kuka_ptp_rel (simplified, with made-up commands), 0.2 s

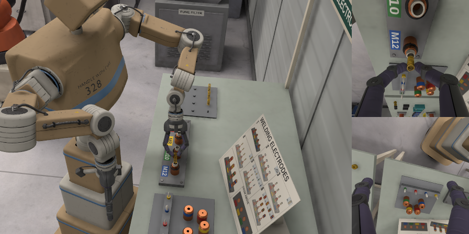R joints 131 51 -130 126 -70 16 39, 318 -344 275, 0 0 -100, -50 87 0, 126, tips 0 -74 146, 0 74 147. L joints 77 18 -100 99 -56 -20 11, 375 44 120, 17 -33 -93, 90 44 0, 10, tips 0 14 146, 0 -12 147. Torso joints 656. Base. Camera 758 -942 1245, -27 70 -66, 92 39 4

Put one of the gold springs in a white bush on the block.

L: PTP_REL {A1 -0.39, A2 -0.10, A3 -0.20, A4 -0.33, A5 0.39, A6 -0.23, A7 -0.39}
L: GRIP(0.0)
